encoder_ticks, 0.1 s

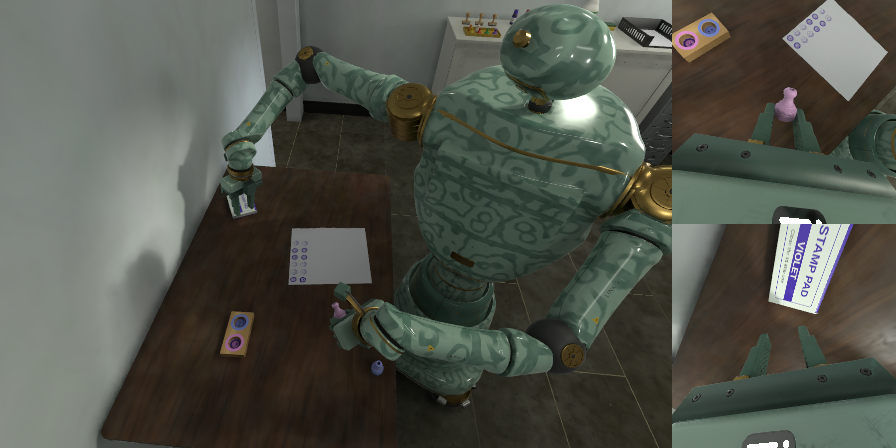R joints 74 102 -95 96 -104 60 73, 316 -615 67, 12 -2 -99, -99 10 -13, 40. L joints 65 -2 -63 71 103 -90 -24, 459 -155 110, -21 -58 -79, -94 34 0, 26. Torso joints 281. Base. Camera 778 32 816, -56 -38 -73, -58 81 3
2884,3206,965,3141,863,2732,2880,40,2783,2025,1330,2858,3216,1026,1775,26,281,0,0,2048

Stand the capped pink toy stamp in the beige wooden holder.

2881,3206,997,3210,905,2751,2720,40,2782,2025,1330,2858,3216,1026,1775,0,281,0,0,2048
